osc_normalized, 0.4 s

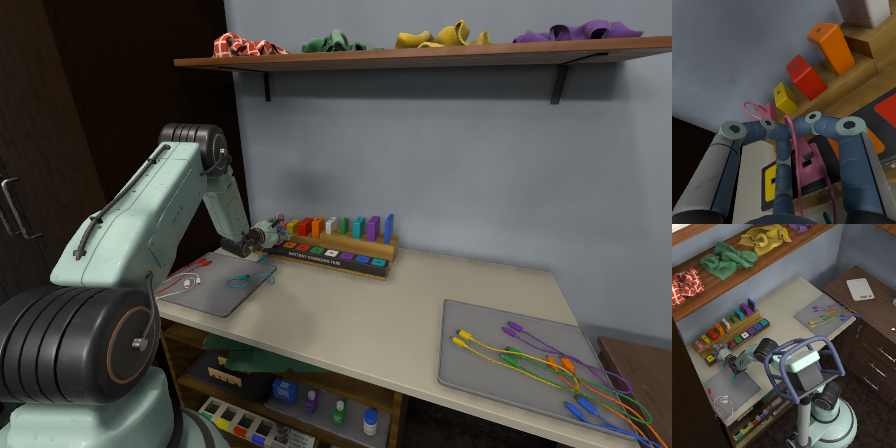R 720 213 89, 97 5 -25, -22 -29 -93, 2, tips 0 -1 133, 12 7 133, -11 6 132. Base. Camera -144 -360 551, 85 35 -40, 38 -93 0

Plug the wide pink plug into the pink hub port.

[0.004, -0.064, 0.017, 0.000, 0.000, 0.000, 1.00, 0.000, 0.000, 0.000, 0.000, 0.000, 0.000, 0.000, 0.000, 0.000, 0.000, 0.000, 0.000]
